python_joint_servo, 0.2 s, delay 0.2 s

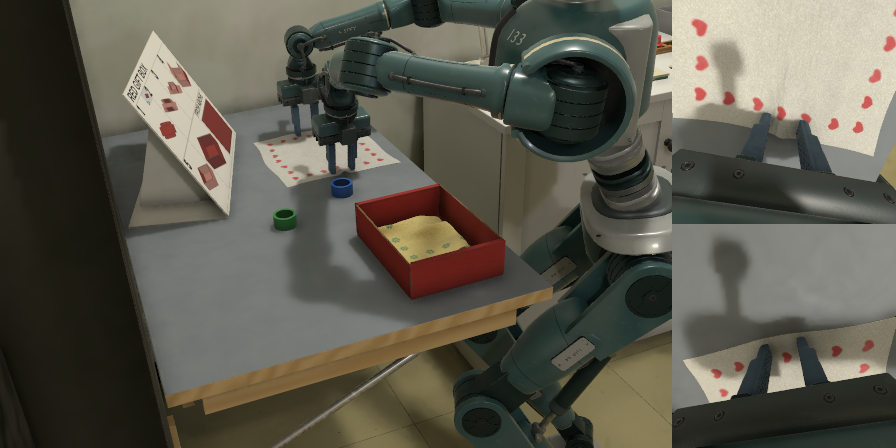R joints 87 42 -99 61 -87 79 -102, 580 -347 794, 1 0 -100, -86 -51 0, 32. L joints 97 -12 -116 67 106 -59 15, 461 -149 795, 8 -14 -99, -86 -51 1, 32. Torso joints 300. Base. Camera 165 1313 1488, 19 -85 -49, -98 -18 -7
right.servo_j([1.515, 0.732, -1.734, 1.062, -1.515, 1.372, -1.778])
right.gripper.move(0.032)
left.servo_j([1.697, -0.212, -2.016, 1.164, 1.850, -1.037, 0.267])
left.gripper.move(0.032)
torso.move(0.300)
base.move(0.000, 0.000, 0.000)

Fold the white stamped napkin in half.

right.servo_j([1.515, 0.732, -1.734, 1.060, -1.516, 1.372, -1.779])
right.gripper.move(0.024)
left.servo_j([1.694, -0.214, -2.018, 1.165, 1.848, -1.036, 0.271])
left.gripper.move(0.025)
